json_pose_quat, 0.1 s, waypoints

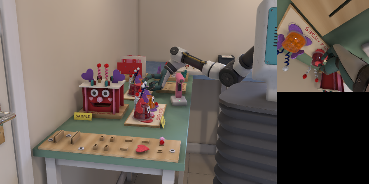R 663 -315 64, 80 59 -12, -17 2 -99, 6, tips 15 31 123, 16 61 124, 6 44 73, -10 40 65, -21 39 59. Base. Camera -88 979 434, 50 -82 -27, -85 -52 0
{"arm": {"position": [0.663, -0.315, 0.064], "rotation": [0.607, -0.649, 0.375, -0.264], "gripper": 0.006, "thumb": [0.015, 0.031, 0.123], "index": [0.016, 0.061, 0.124], "middle": [0.006, 0.044, 0.073], "ring": [-0.010, 0.040, 0.065], "little": [-0.021, 0.039, 0.059]}, "base": [0.000, 0.000, 0.000]}

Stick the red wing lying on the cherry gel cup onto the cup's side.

{"arm": {"position": [0.668, -0.312, 0.064], "rotation": [0.606, -0.650, 0.375, -0.265], "gripper": 0.013, "thumb": [0.015, 0.027, 0.125], "index": [0.015, 0.066, 0.126], "middle": [0.006, 0.044, 0.074], "ring": [-0.010, 0.040, 0.066], "little": [-0.021, 0.039, 0.060]}}
